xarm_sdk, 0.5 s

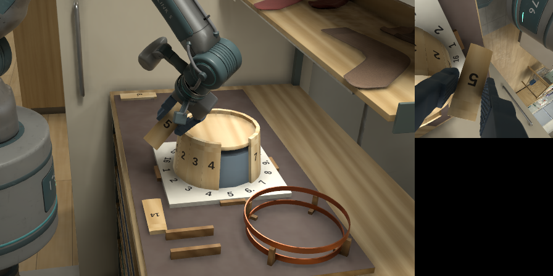R 432 -26 194, -32 63 -71, -74 31 60, 37. Base. Camera 332 -1103 701, 16 87 -46, 99 -16 5
arm.set_servo_cartesian([432.3, -25.8, 193.8, 139.7, 21.2, -129.8])
arm.set_gripper_position(350)
base.move(0.0, 0.0, 0.0)

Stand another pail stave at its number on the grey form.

arm.set_servo_cartesian([505.4, -102.6, 166.9, 153.7, 38.8, -114.7])
arm.set_gripper_position(256)
base.move(0.0, -0.3, 0.0)
